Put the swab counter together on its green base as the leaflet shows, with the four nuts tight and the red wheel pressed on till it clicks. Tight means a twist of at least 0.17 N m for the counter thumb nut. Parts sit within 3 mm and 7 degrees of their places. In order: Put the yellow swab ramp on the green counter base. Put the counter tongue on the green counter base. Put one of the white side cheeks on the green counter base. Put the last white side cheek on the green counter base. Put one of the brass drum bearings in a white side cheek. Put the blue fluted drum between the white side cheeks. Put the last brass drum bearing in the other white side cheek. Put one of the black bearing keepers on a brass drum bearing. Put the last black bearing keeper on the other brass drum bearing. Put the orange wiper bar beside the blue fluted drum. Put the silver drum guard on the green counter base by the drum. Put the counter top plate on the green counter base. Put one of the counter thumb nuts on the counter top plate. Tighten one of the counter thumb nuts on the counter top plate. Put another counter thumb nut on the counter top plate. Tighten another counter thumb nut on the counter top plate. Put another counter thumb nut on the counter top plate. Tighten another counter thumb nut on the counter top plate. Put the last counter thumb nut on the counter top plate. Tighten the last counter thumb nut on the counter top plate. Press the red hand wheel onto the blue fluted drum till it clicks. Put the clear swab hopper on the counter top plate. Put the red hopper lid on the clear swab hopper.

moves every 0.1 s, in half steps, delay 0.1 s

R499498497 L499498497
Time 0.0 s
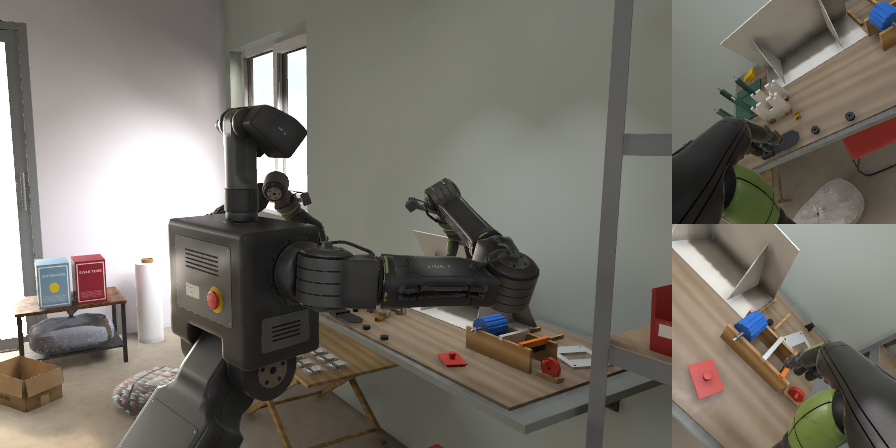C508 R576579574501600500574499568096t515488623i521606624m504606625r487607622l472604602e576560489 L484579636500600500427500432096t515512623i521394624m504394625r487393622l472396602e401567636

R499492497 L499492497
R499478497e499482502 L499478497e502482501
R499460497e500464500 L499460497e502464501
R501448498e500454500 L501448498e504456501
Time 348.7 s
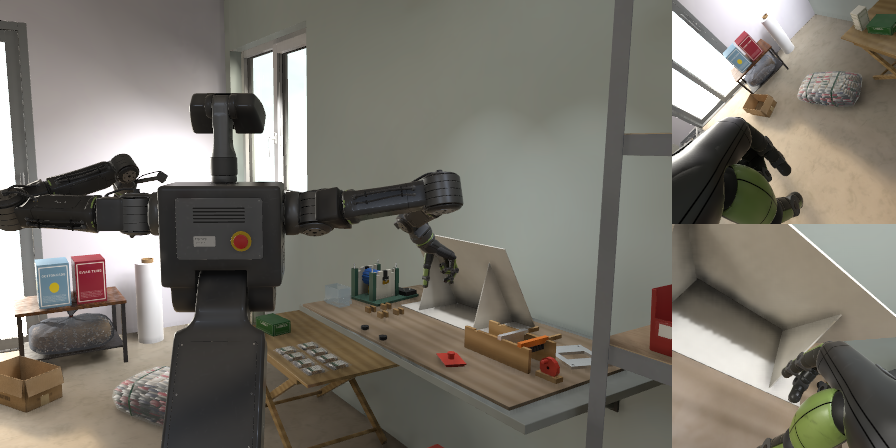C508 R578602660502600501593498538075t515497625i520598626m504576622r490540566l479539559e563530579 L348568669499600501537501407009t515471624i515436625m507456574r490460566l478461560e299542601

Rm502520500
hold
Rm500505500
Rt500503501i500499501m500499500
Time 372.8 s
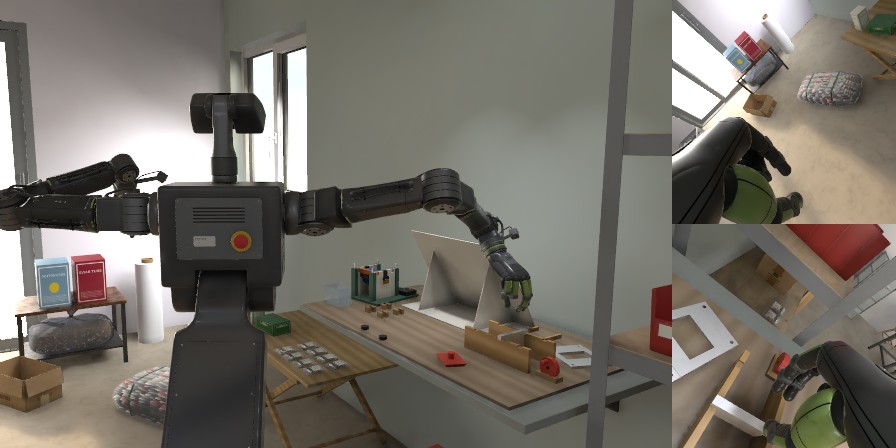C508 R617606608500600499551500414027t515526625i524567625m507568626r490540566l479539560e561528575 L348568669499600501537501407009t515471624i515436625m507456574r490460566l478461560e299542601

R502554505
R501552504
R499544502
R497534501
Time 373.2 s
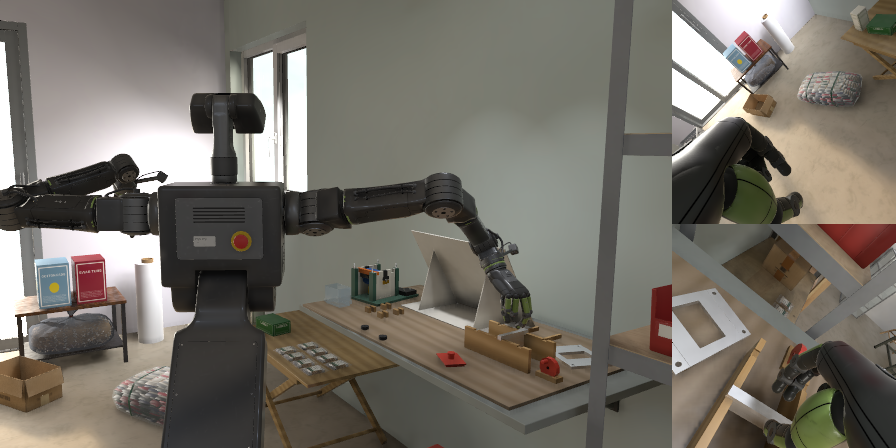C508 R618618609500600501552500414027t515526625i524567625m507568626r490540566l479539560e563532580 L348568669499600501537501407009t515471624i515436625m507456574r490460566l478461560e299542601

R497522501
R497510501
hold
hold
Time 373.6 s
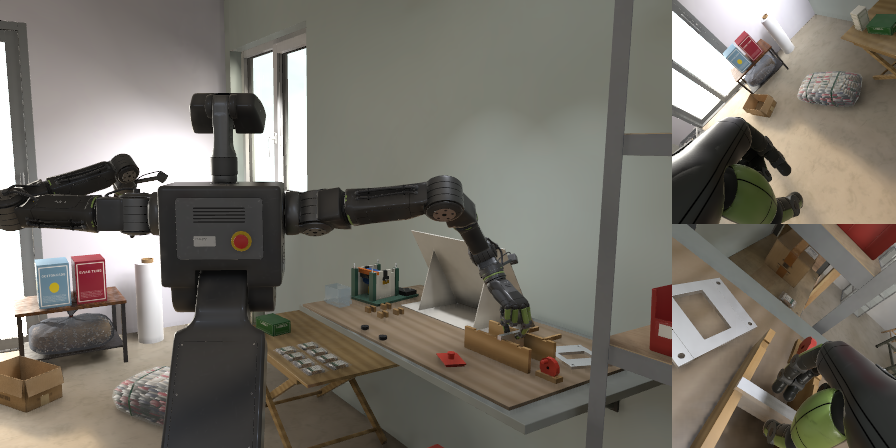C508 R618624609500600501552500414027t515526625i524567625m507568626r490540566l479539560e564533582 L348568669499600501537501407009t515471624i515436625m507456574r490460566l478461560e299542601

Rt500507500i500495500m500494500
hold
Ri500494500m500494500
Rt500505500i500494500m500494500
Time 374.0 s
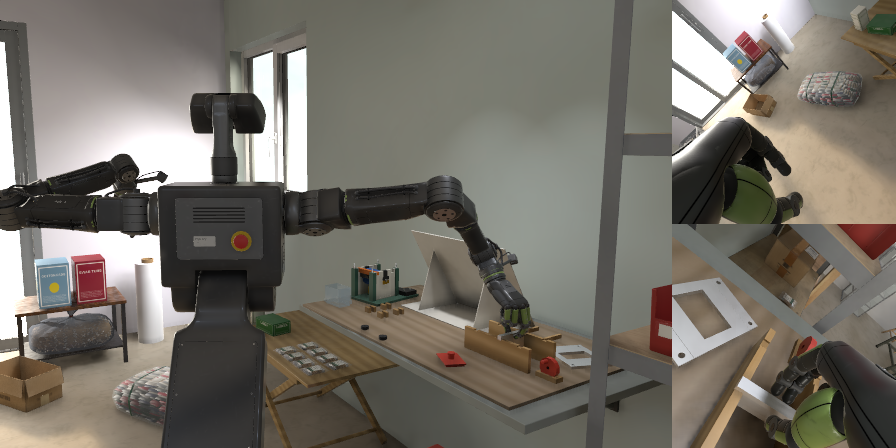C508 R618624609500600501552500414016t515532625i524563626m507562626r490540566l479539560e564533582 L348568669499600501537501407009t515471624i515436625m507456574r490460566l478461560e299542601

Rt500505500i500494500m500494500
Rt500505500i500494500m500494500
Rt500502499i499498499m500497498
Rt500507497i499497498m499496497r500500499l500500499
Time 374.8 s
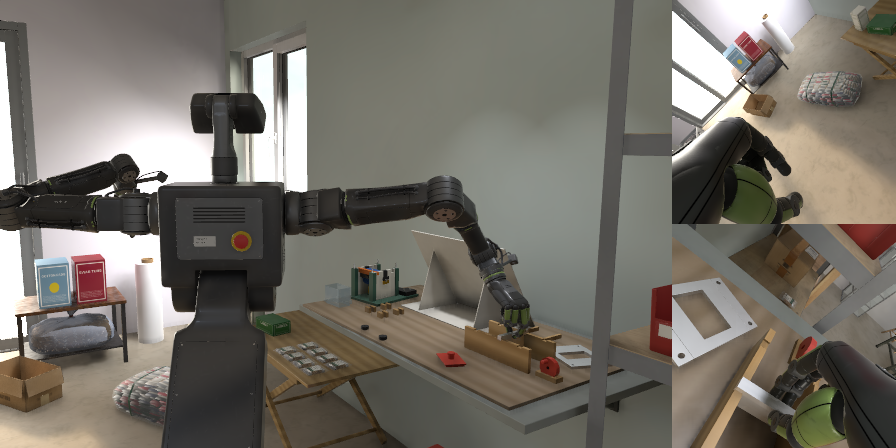C508 R618624609500600501552500414008t515536624i524558626m506558626r490540564l479539557e564533582 L348568669499600501537501407009t515471624i515436625m507456574r490460566l478461560e299542601

Rt501512496
Rr500500497
Rr500500497l500500498
hold
Rr500501497l500500498
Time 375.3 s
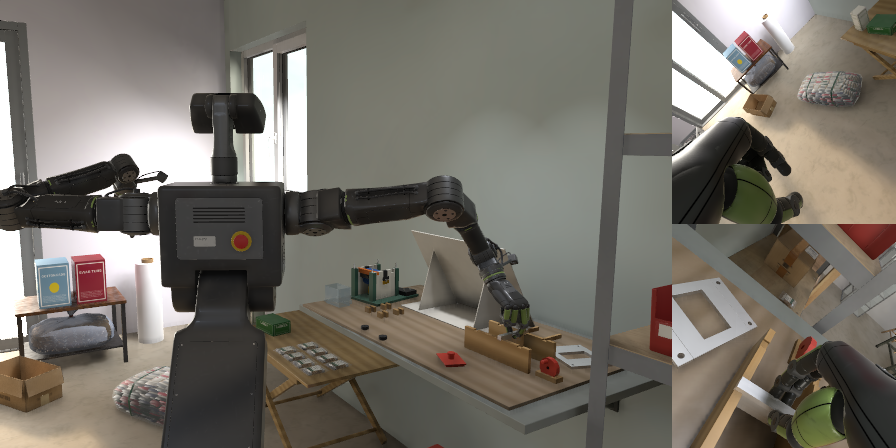C508 R618624609500600501552500414007t515536624i524558626m507558626r490540560l479540554e564533582 L348568669499600501537501407009t515471624i515436625m507456574r490460566l478461560e299542601

R497494501
R497478501
R497458501m499492496r499501499l500501499
R498442499
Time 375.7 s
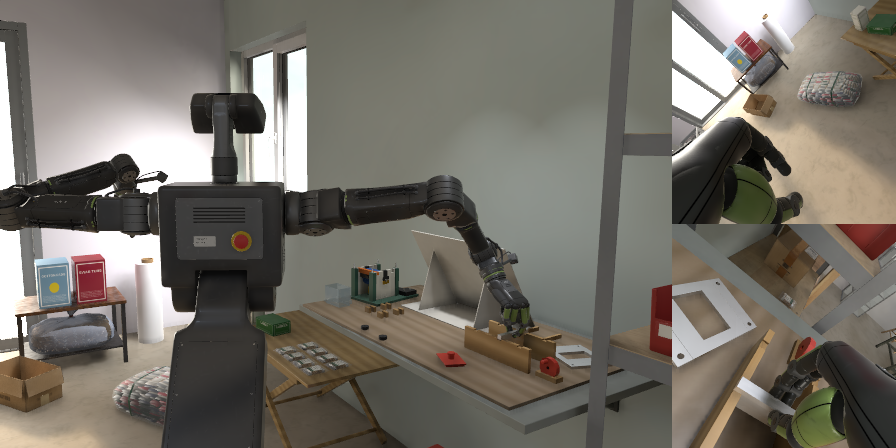C508 R618622609500600501552501414007t515536624i524558626m507558626r490541557l479540552e564533581 L348568669499600501537501407009t515471624i515436625m507456574r490460566l478461560e299542601

R500436500e491490473
R499434502m499493497r500501499l500501499
R497436503
R486444510500496500500
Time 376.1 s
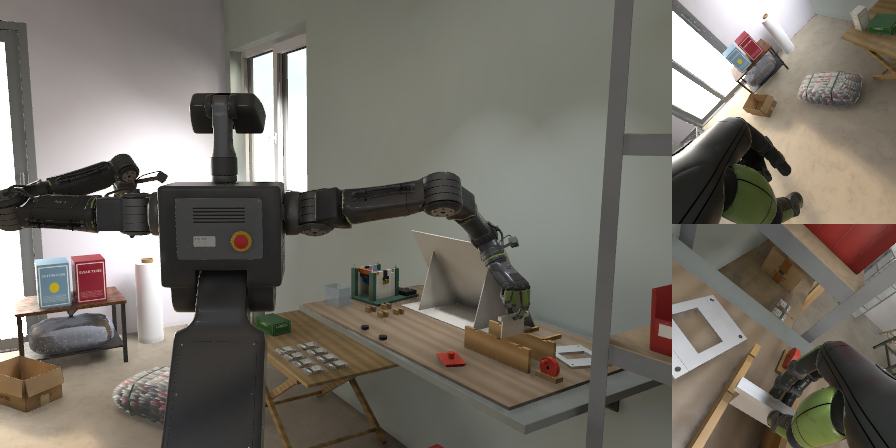C508 R618610609500600501552501414007t515536624i524558626m507558626r490542557l478541551e562530576 L348568669499600501537501407009t515471624i515436625m507456574r490460566l478461560e299542601

R470456523500490500500
R450472537498484499500
R434488553500478500500
R428494559500476500500
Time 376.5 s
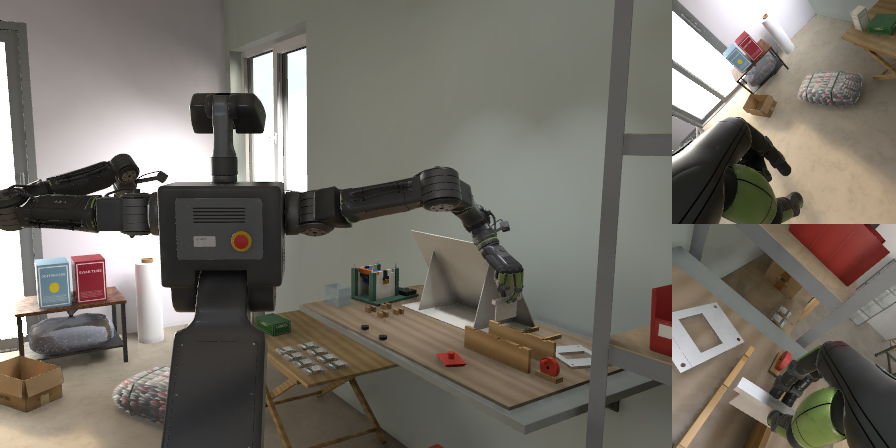C508 R612601613501600500557500418007t515536624i524558626m506558626r490542556l478541551e560527573 L348568669499600501537501407009t515471624i515436625m507456574r490460566l478461560e299542601

R428494559499476502500
R428494559499476502500
R428496557500476500500
R428496557500476500500
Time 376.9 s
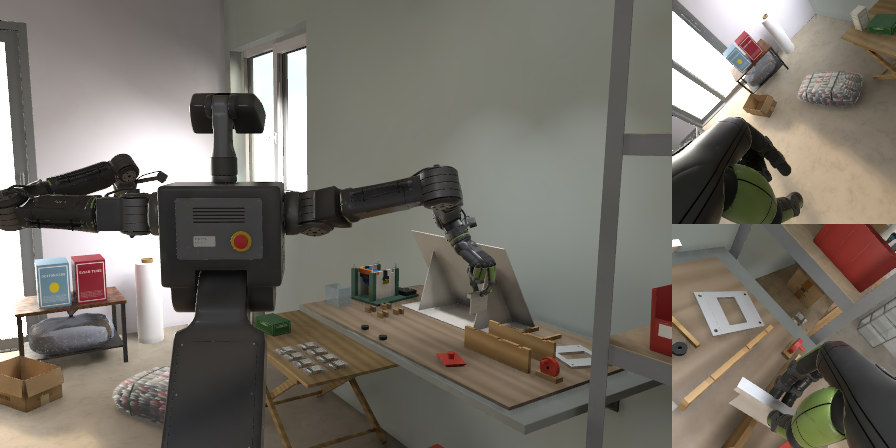C508 R598600626500600500571500430007t515536624i524558626m506558626r490542556l478541551e561526575 L348568669499600501537501407009t515471624i515436625m507456574r490460566l478461560e299542601

R428494557501476503500
R426494558501476503500
R426496558500476500500
R428496557500476500500
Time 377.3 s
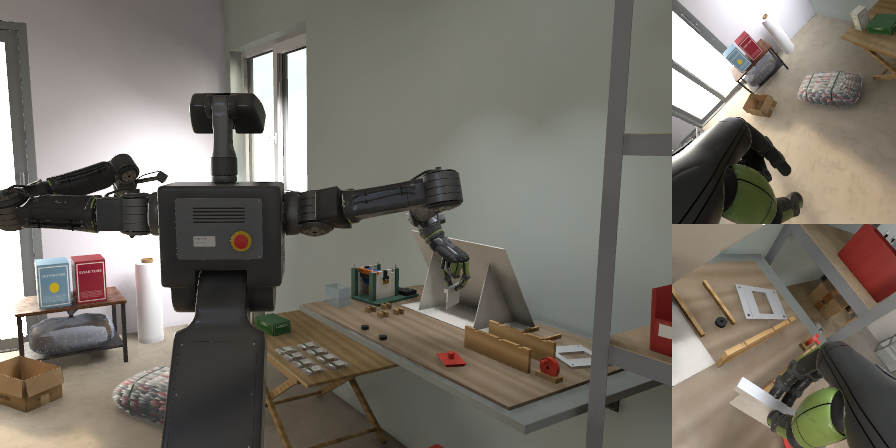C508 R582599638500600501583500444007t515536624i524558626m506558626r490542556l478541551e563529580 L348568669499600501537501407009t515471624i515436625m507456574r490460566l478461560e299542601

R428494557499476502500
R428494557499476502500
R430496558500476500500
R433496561500476500500
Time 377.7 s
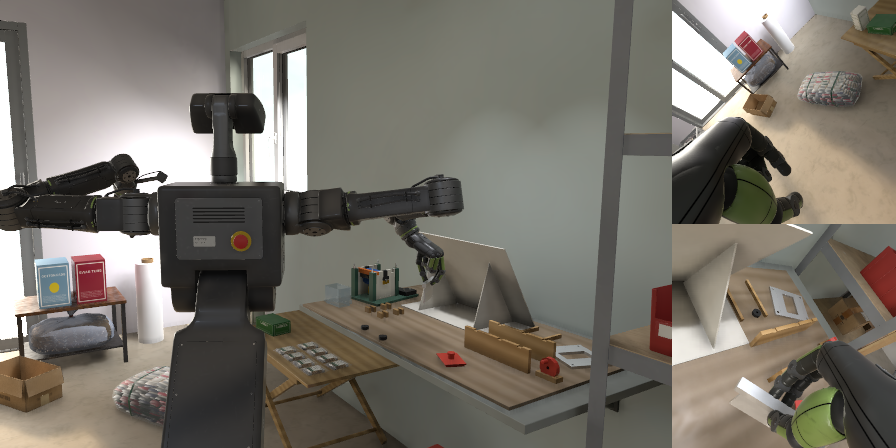C508 R567598651500600500591500460007t515536624i524558626m506558626r490542556l478541551e566534591 L348568669499600501537501407009t515471624i515436625m507456574r490460566l478461560e299542601

R438496565500474500500
R444494573502474501500
R455494577502474501500
R466494581499474502500
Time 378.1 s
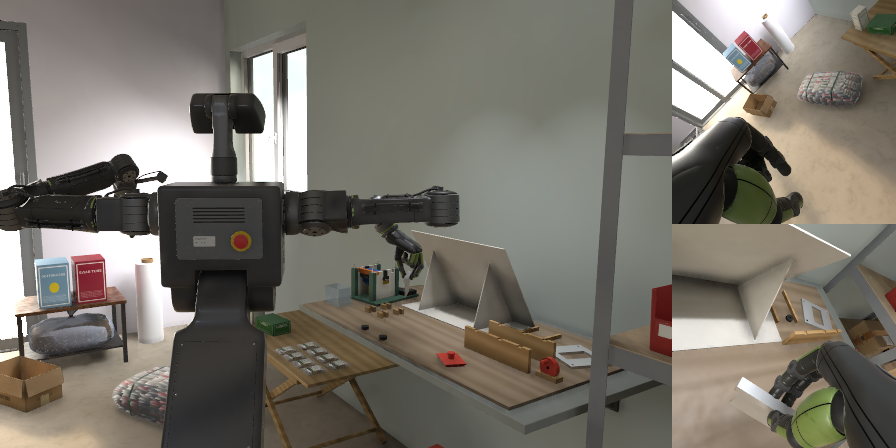C508 R555597665500600501597500477007t515536624i524558626m506558626r490542556l478541551e567543606 L348568669499600501537501407009t515471624i515436625m507456574r490460566l478461560e299542601

R475494587500474500500
R483496588502474501500e483528564
R490496588502476501500e484518556
R495494590503476499500
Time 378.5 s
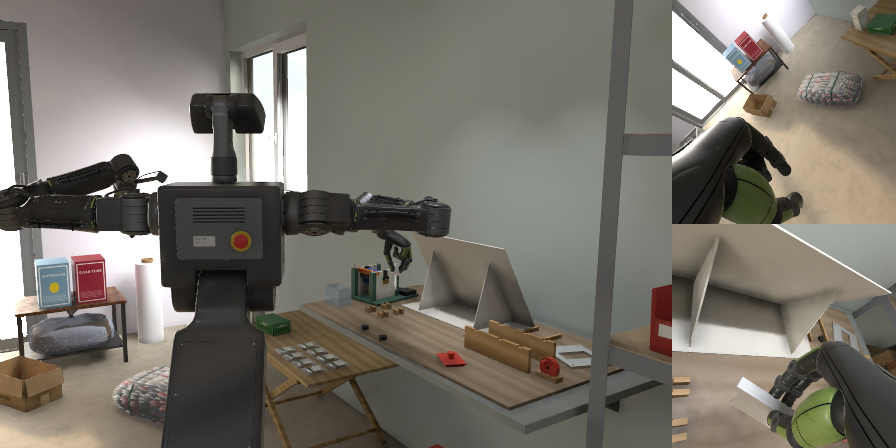C508 R549597683499600500600501497007t515536624i524558626m506558626r490542556l478541551e564551621 L348568669499600501537501407009t515471624i515436625m507456574r490460566l478461560e299542601

R495494590503476499500
R494494587501476498500
R493494589503474499500
R495494590503474499500
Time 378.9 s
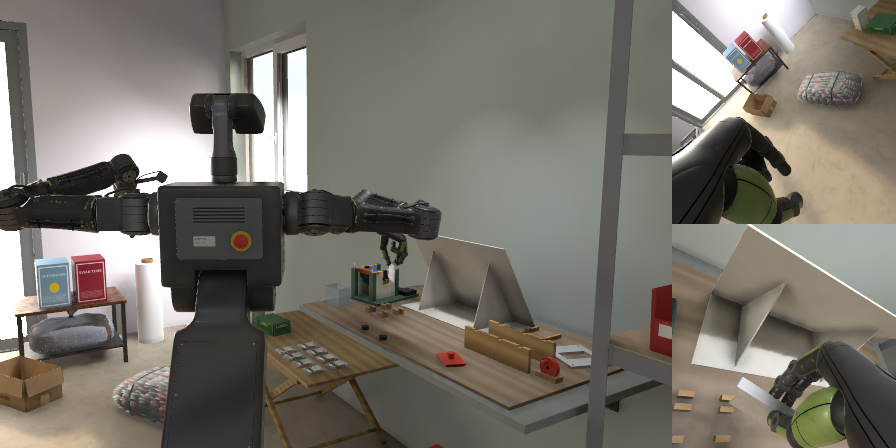C508 R548596703499600500599501514007t515536624i524558626m506558626r490542556l478541551e560555633 L348568669499600501537501407009t515471624i515436625m507456574r490460566l478461560e299542601

R496494588503476499500
R496494588503476499500
R496494588503476499500i498493497r500501500e468494548
R494494587503476499500
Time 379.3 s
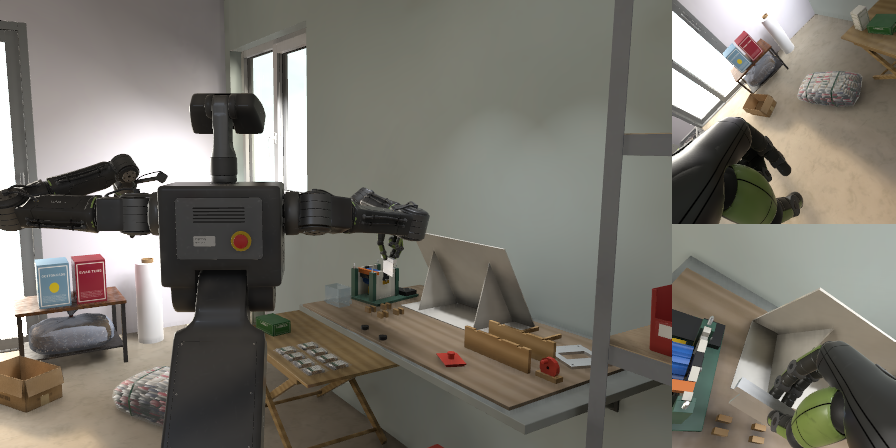C508 R547595722499600500595501532007t515536624i524558626m506558626r490542556l478541551e553557645 L348568669499600501537501407009t515471624i515436625m507456574r490460566l478461560e299542601

R494494587502476501500
R496496588502476501500
R498494589503476499500
R497494586503476499500
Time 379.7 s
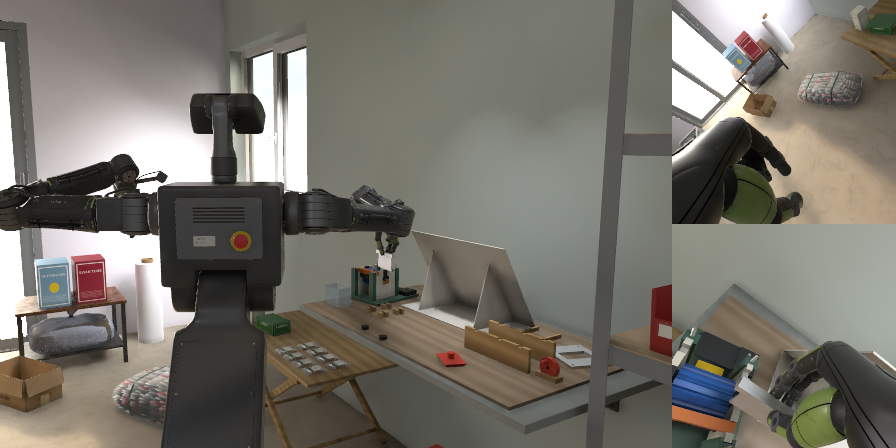C508 R546595742499600499588502548007t515536624i523558625m506558626r490543556l478541551e544555656 L348568669499600501537501407009t515471624i515436625m507456574r490460566l478461560e299542601

R496494582504476499500
R498494565504482499500
R499494544503488499500
R501494522503494499500
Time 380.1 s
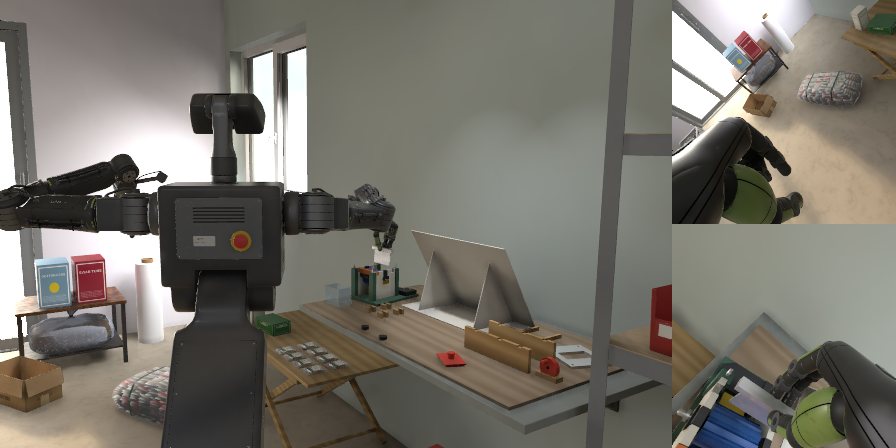C508 R545594759499600499579501562007t515536624i523558625m506558626r490543556l478541551e531553667 L348568669499600500537501407009t515471624i515436625m507456574r490460566l478461560e299542601

hold
hold
hold
hold
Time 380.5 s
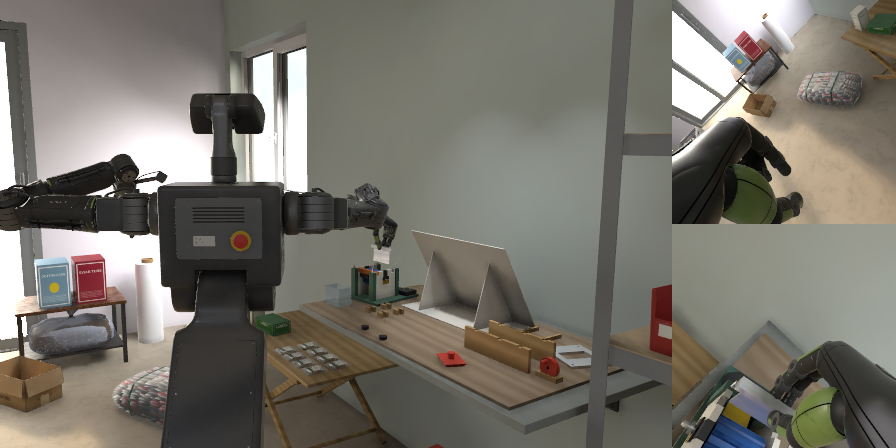C508 R545594762499600500577501564007t515536624i523558625m506558626r490543556l478541551e528552669 L348568669499600501537501407009t515471624i515436625m507456574r490460566l478461560e299542601

hold
R501498496
R502498494
hold
hold
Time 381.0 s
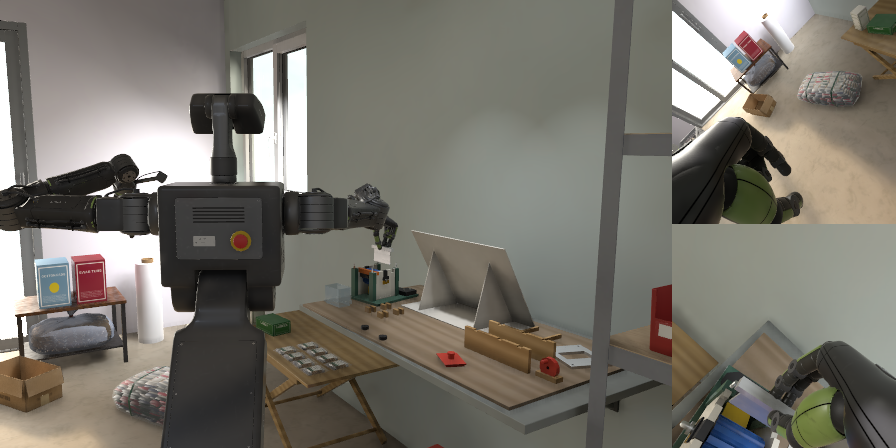C508 R545594762499600500577500564007t515536624i523558625m506558626r490543556l478541551e528552669 L348568669499600501537501407009t515471624i515436625m507456574r490460566l478461560e299542601

R501498498
hold
R499504497501498498500
R499514497501496496500
R501522498501498496500
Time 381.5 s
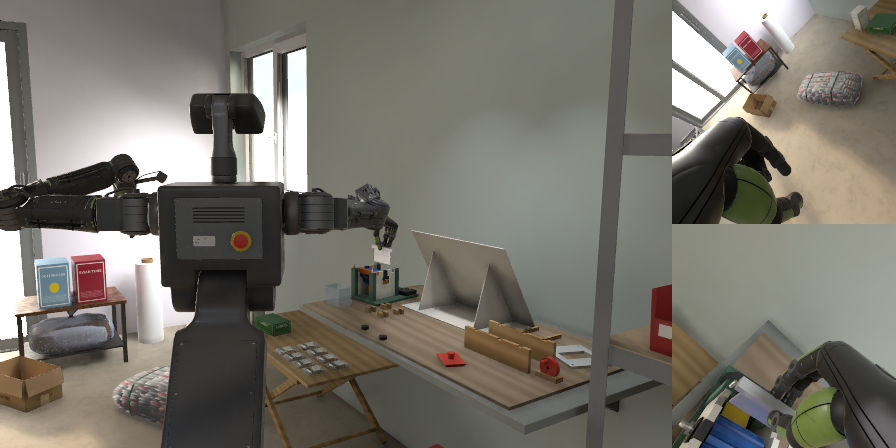C508 R545594762500600500576500564007t515536624i523558625m506558626r490543556l478541551e528553669 L348568669499600501537501407009t515471624i515436625m507456574r490460566l478461560e299542601

R501522498
R501514498501500498500
hold
hold
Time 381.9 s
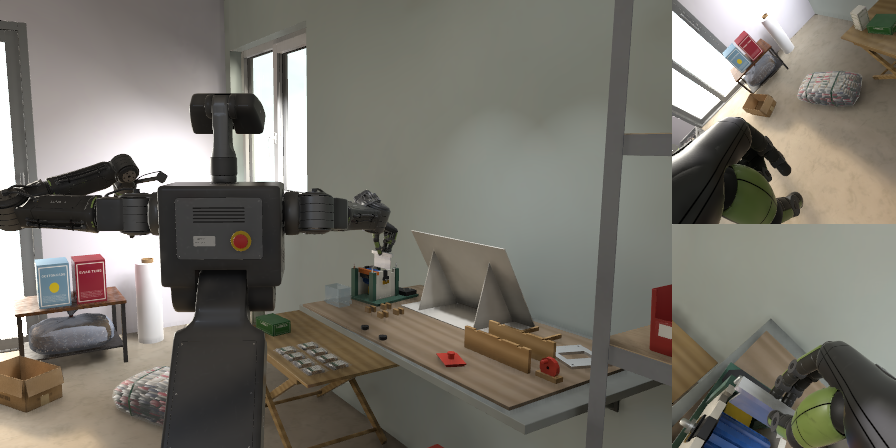C508 R546599762502600501576498565007t515536624i523558625m506558626r490543556l478541551e529555668 L348568669499600500537501407009t515471624i515436625m507456574r490460566l478461560e299542601

Rt500512497i499493498
hold
R501498498
hold
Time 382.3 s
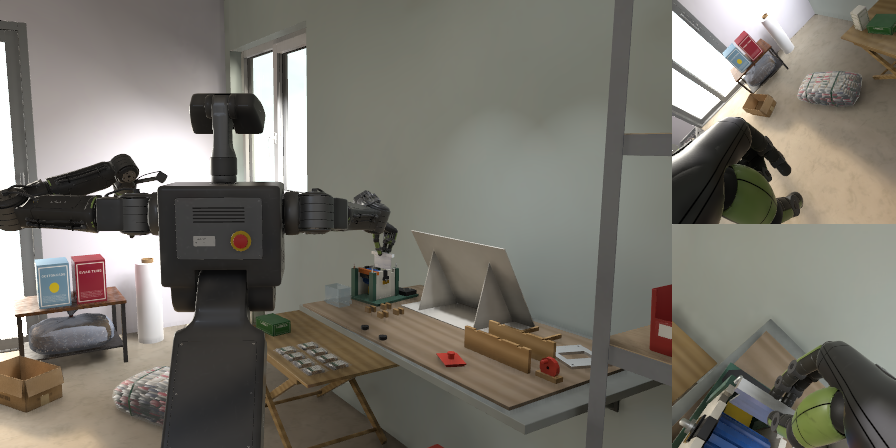C508 R546599762502600501576498565008t514535625i524558625m506558626r490543556l478541551e529555668 L348568669499600501537501407009t515471624i515436625m507456574r490460566l478461560e299542601

R501500496502500505500
R503502497505502508500
hold
R501500496
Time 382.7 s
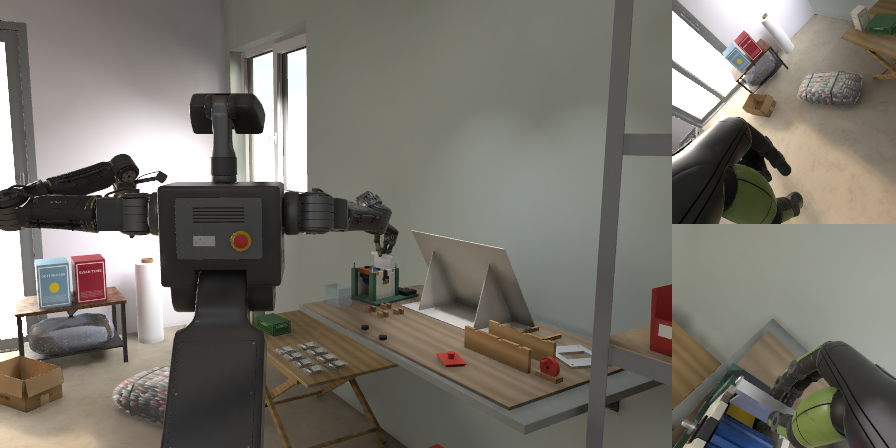C508 R546600762499600503576499565008t514535625i524557625m506558626r490543556l478541551e530556668 L348568669499600501537501407009t515471624i515436625m507456574r490460566l478461560e299542601

R501502496
hold
R501500496
R499500496
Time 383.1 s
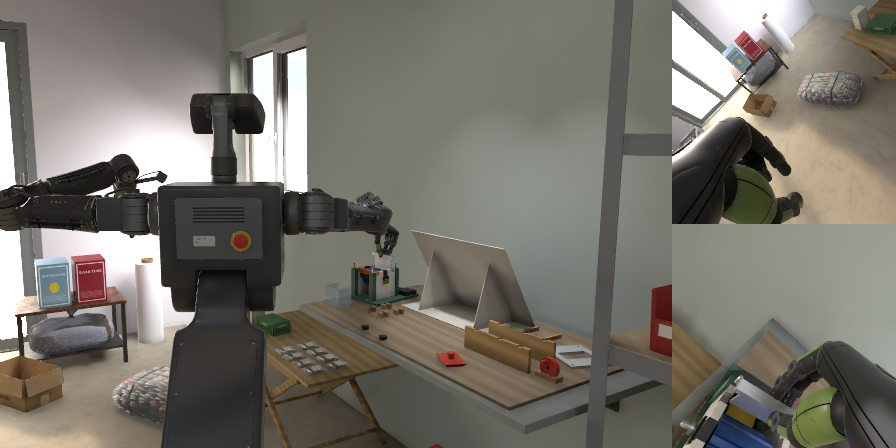C508 R546601762499600503576499564008t514535625i524557625m506558626r490543556l478541551e530556667 L348568669499600501537501407009t515471624i515436625m507456574r490460566l478461560e299542601

R501500496
R501500496
R501500496
R501500496t501513496i499494498
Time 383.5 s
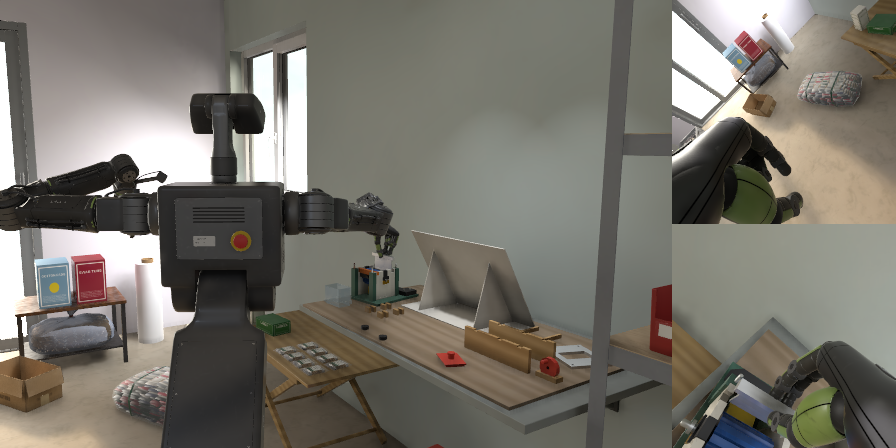C508 R546601761499600503576499564008t514535625i524557625m506558626r490543556l478541551e530557667 L348568669499600501537501407009t515471624i515436625m507456574r490460566l478461560e299542601

R501500496
R501502498
R498502499498500499500
R498502499497500497500
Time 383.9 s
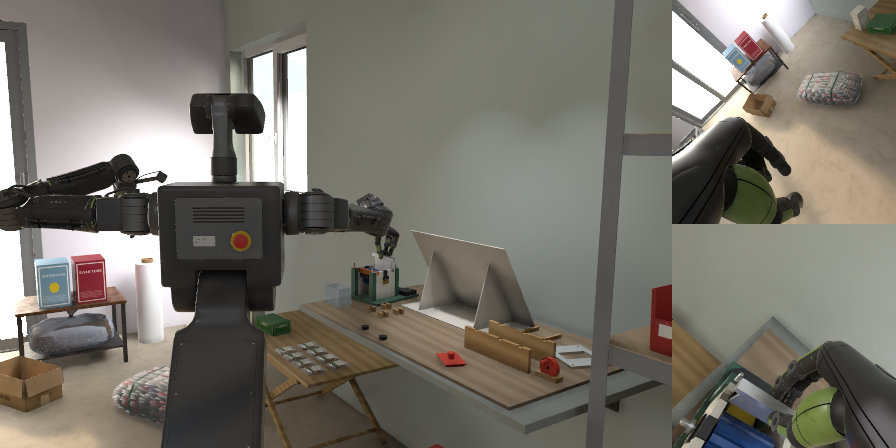C508 R546602761499600503576499564008t514535625i524557625m506558626r490543556l478541551e531557667 L348568669499600501537501407009t515471624i515436625m507456574r490460566l478461560e299542601

R497500501497500497500
R497502501495500496500
hold
hold
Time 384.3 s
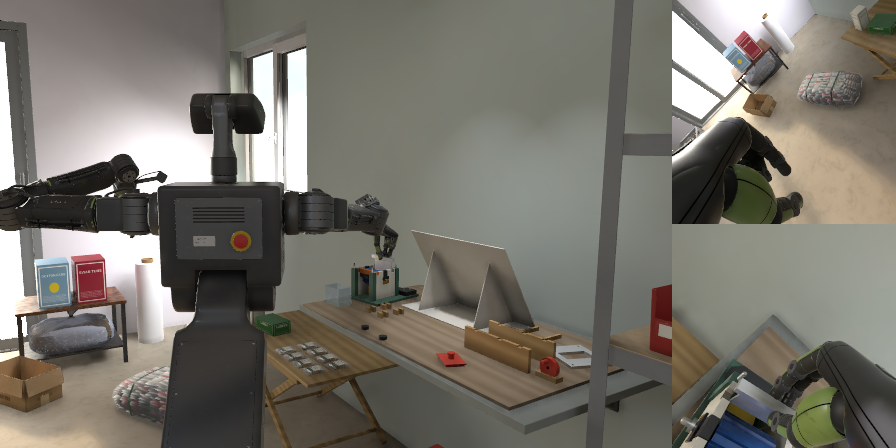C508 R546603762501600500576500565008t514535625i524557625m506558626r490543556l478541551e528557669 L348568669499600501537501407009t515471624i515436625m507456574r490460566l478461560e299542601

hold
hold
hold
R500508500499502502500
R500520500498506506500
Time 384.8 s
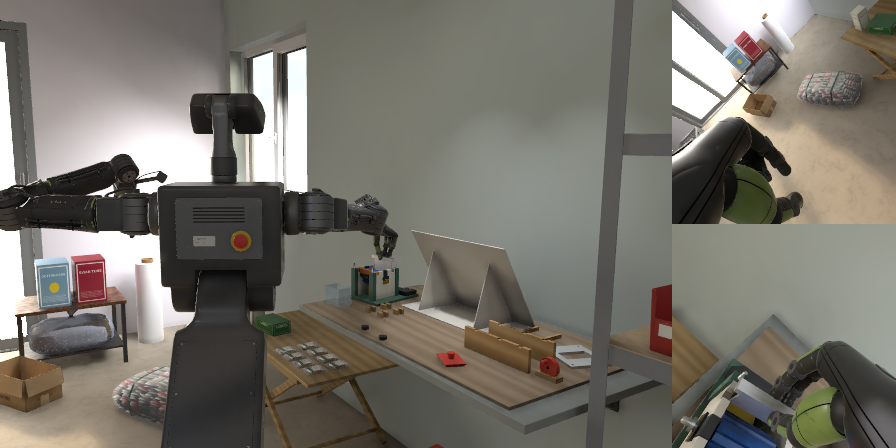C508 R546603762501600500576500564008t514535625i524557625m506558626r490543556l478541551e527556669 L348568669499600501537501407009t515471624i515436625m507456574r490460566l478461560e299542601

R499526497
R499524497
hold
R501502498t502513495
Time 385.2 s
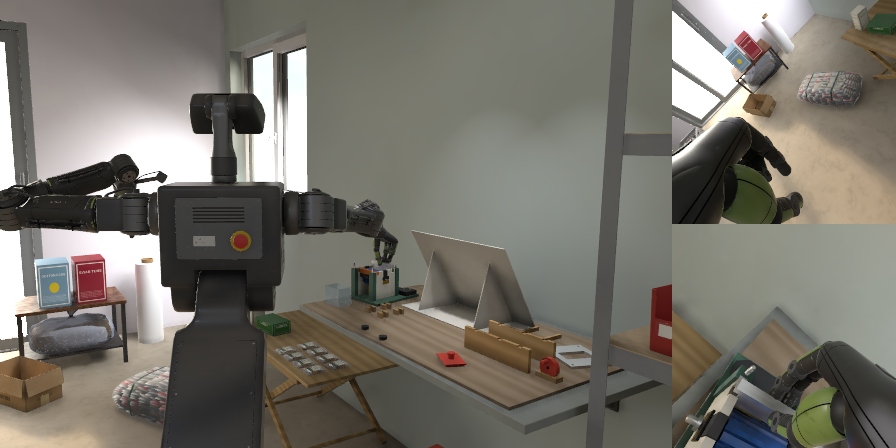C508 R546609762498600498578502562008t514535625i524558625m506558626r490543556l478541551e524558670 L348568669499600500537501407009t515471624i515436625m507456574r490460566l478461560e299542601

hold
R499496497
hold
hold
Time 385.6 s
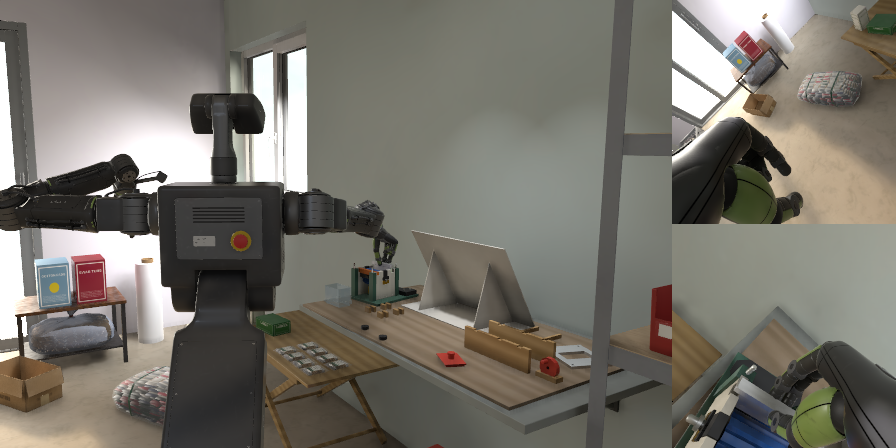C508 R546609762499600499578502563007t515535624i524558625m506558626r490543556l478541551e524558670 L348568669499600501537501407009t515471624i515436625m507456574r490460566l478461560e299542601

hold
hold
hold
R501496496
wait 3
R499500497
R498504495502498501500
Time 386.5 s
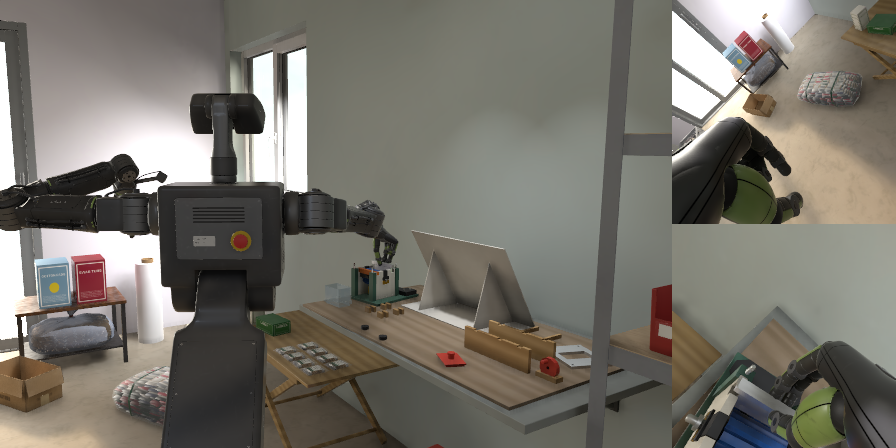C508 R546609762499600499578502563007t515535624i524558625m506558626r490543556l478541551e525558670 L348568669499600501537501407009t515471624i515436625m507456574r490460566l478461560e299542601

R498508495
R501510496
R501510498
R499512497
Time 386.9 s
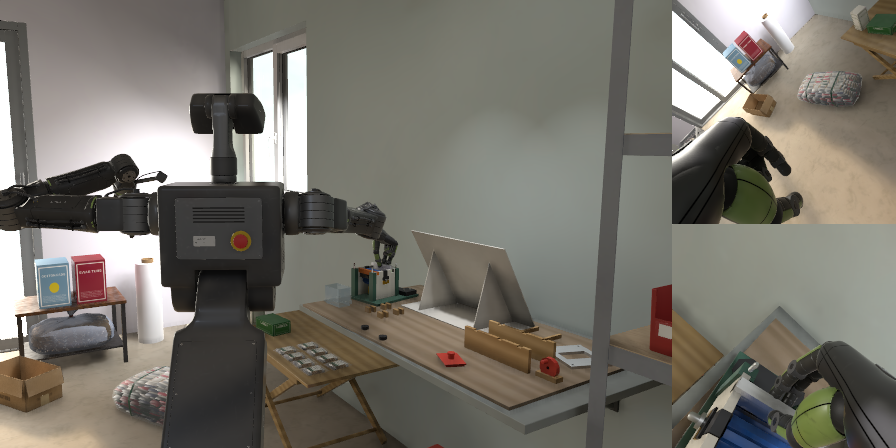C508 R545610762498600500577501563007t515536624i524558626m506558626r490543556l478541551e526559669 L348568669499600501537501407009t515471624i515436625m507456574r490460566l478461560e299542601

R501514496
R501498496500500500500
hold
hold
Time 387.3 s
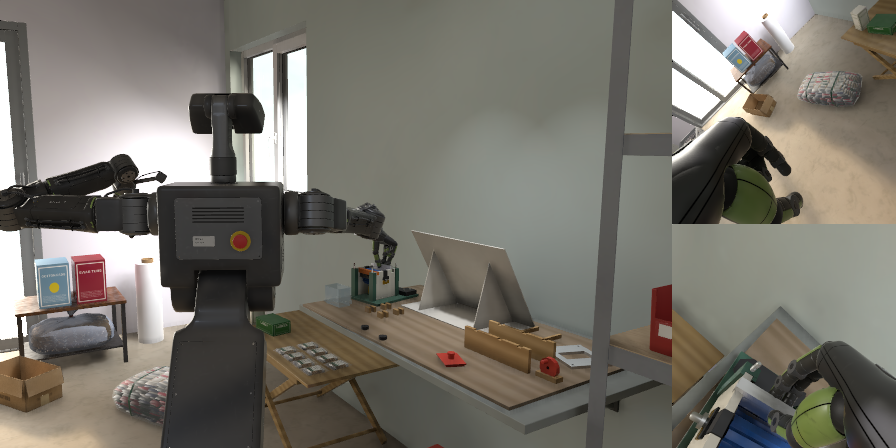C508 R545611762499600500577501564007t515536624i524558626m506558626r490543556l478541551e525560669 L348568669500600501537501407009t515471624i515436625m507456574r490460566l478461560e299542601

hold
hold
hold
R502492494
R502488494
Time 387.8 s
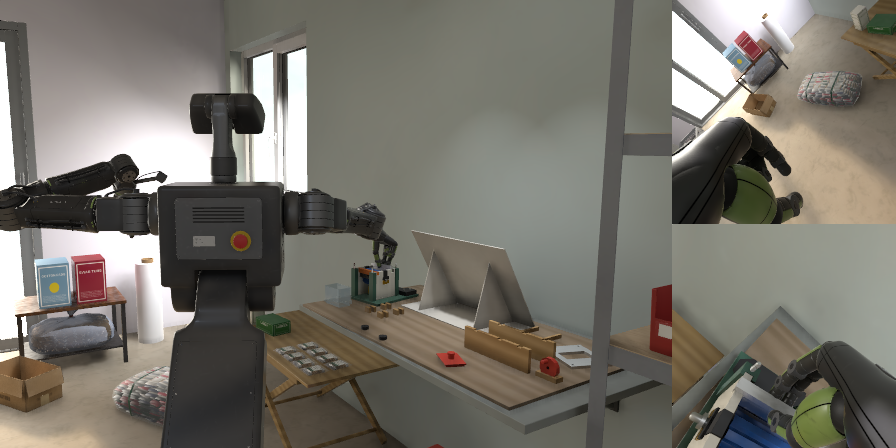C508 R545611762499600500577501564007t515536624i524558626m506558626r490543556l478541551e525560669 L348568669499600501537501407009t515471624i515436625m507456574r490460566l478461560e299542601

R501486496
R500486500
hold
hold
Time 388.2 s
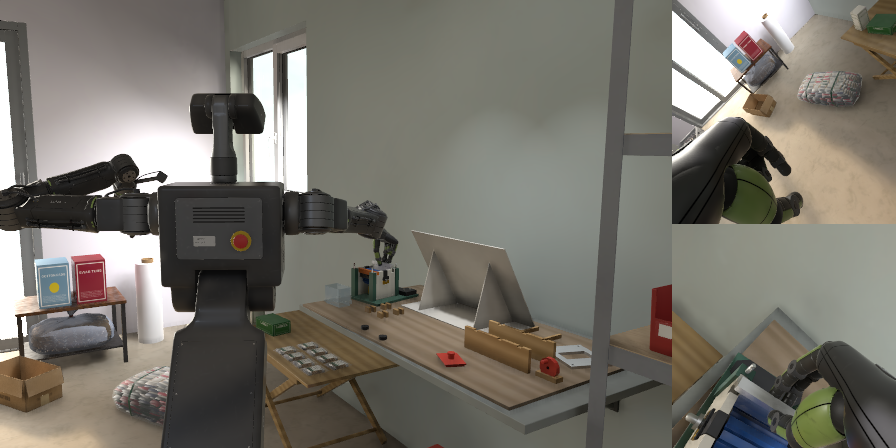C508 R546609762498600500577501563007t515536624i524558626m506558626r490543556l478541551e526559669 L348568669499600501537501407009t515471624i515436625m507456574r490460566l478461560e299542601

hold
Rt500512496
R501502496505498498500
R500506494510496497500
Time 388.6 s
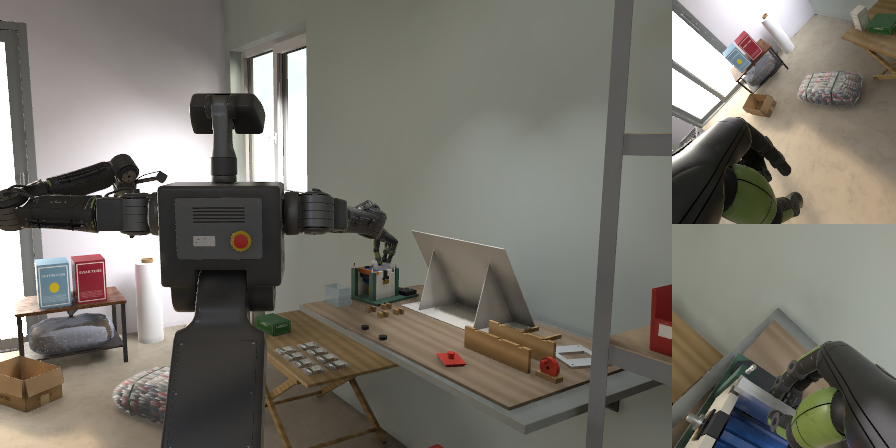C508 R545609762499600500577501564007t515536624i524558626m506558626r490543556l478541551e526559669 L348568669499600501537501407009t515471624i515436625m507456574r490460566l478461560e299542601

R500506494507496498500
hold
hold
R501498496
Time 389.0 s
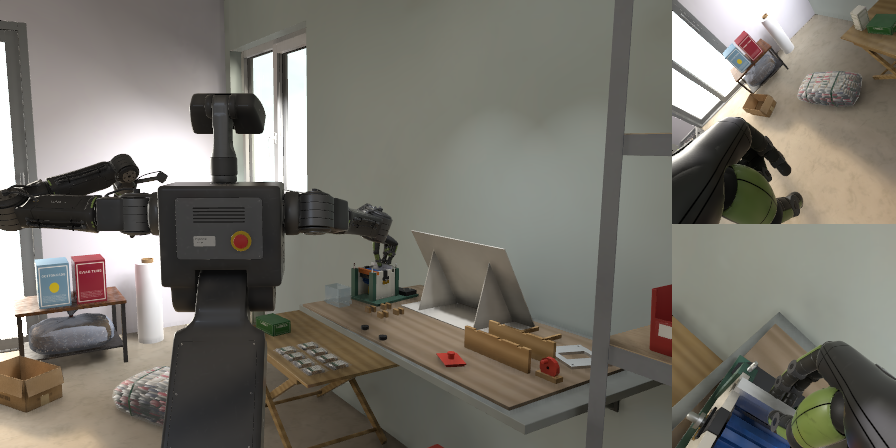C508 R545610762500600504576497565007t515536624i524558626m506558626r490543556l478541551e530561666 L348568669499600501537501407009t515471624i515436625m507456574r490460566l478461560e299542601

hold
R503498497
R503500499
R502500501
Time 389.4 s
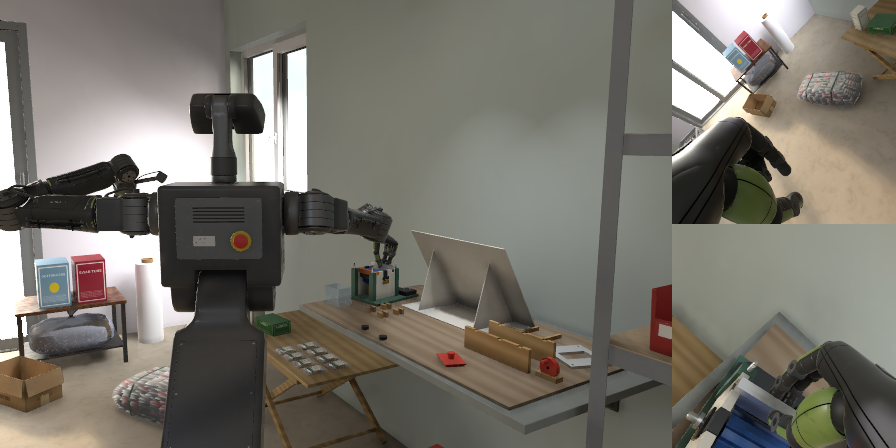C508 R546610762500600504576497565007t515536624i524558626m506558626r490543556l478541551e530561666 L348568669499600500537501407009t515471624i515436625m507456574r490460566l478461560e299542601

R500498500
R498496499
R497498497
hold
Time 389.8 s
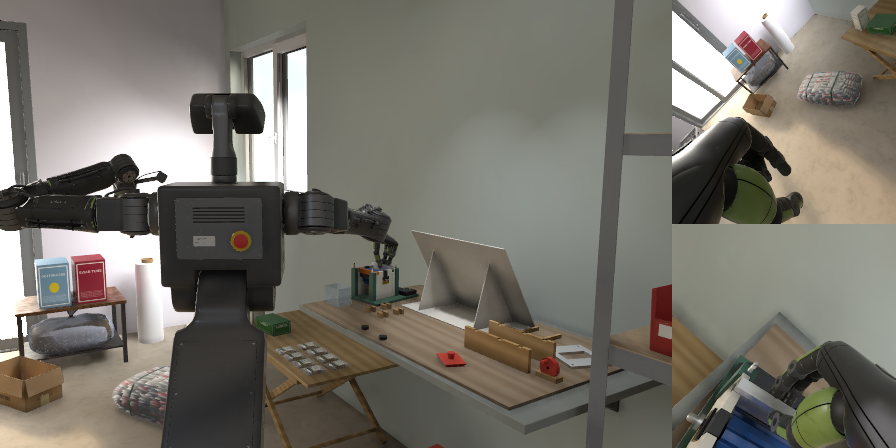C508 R546610762500600504576497565007t515536624i524558626m506558626r490543556l478541551e529561667 L348568669499600501537501407009t515471624i515436625m507456574r490460566l478461560e299542601

R499498496
R500498494
R502498494
R503500497
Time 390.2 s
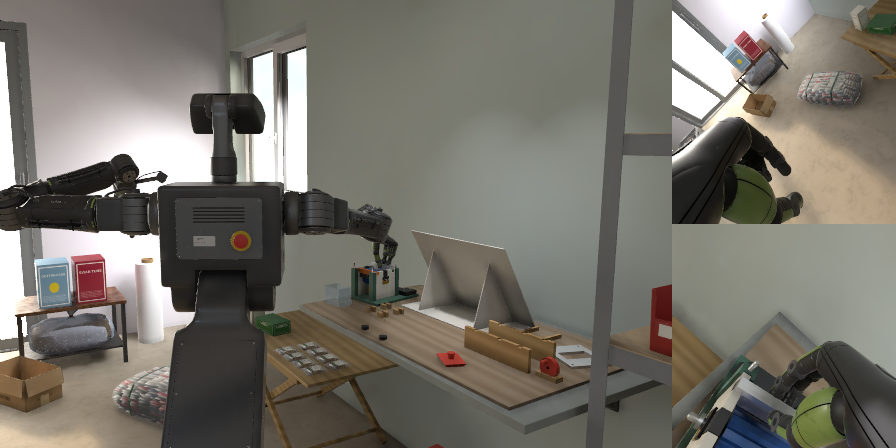C508 R545611762500600504576497565007t515536624i524558626m506558626r490543556l478541551e530562666 L348568669499600500537501407009t515471624i515436625m507456574r490460566l478461560e299542601

hold
R501498498
R501498498
hold
R499502497
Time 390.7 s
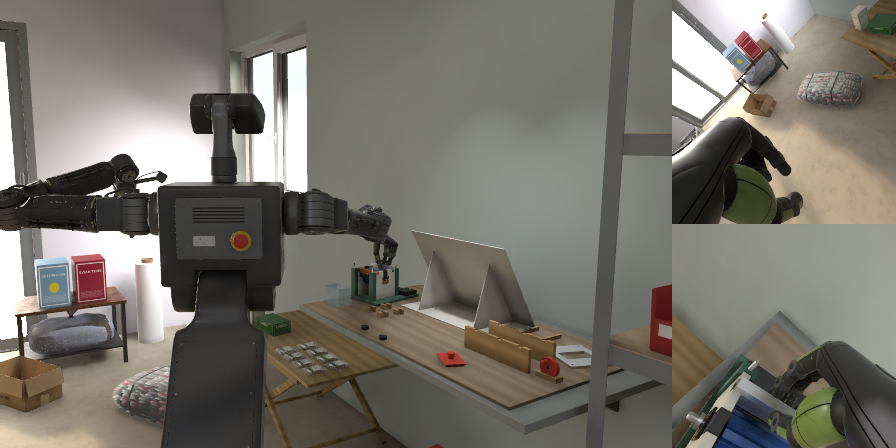C508 R546611762500600504576497565007t515536624i524558626m506558626r490543556l478541551e529562666 L348568669499600501537501407009t515471624i515436625m507456574r490460566l478461560e299542601

R499504497
R501506498
R501506498
R501506498
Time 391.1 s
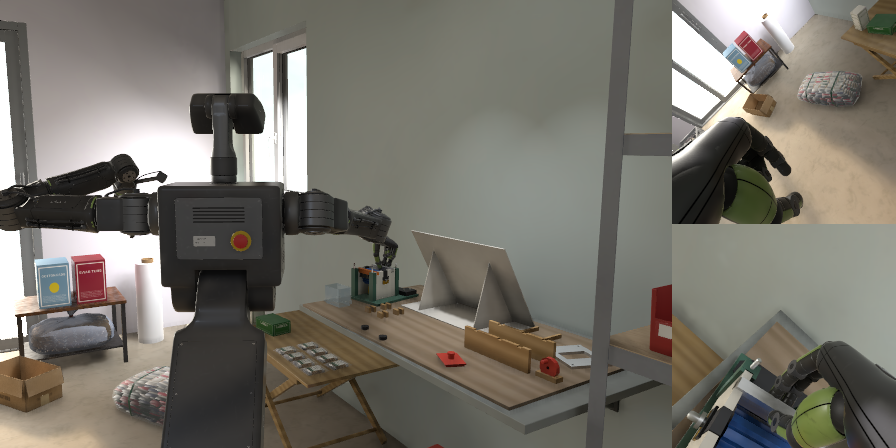C508 R546612762500600504576497565007t515536624i524558626m506558626r490543556l478541551e529562666 L348568669499600501537501407009t515471624i515436625m507456574r490460566l478461560e299542601

R499506497
hold
hold
Rt500510497m500494497
Rt500504499i499497499m500497499
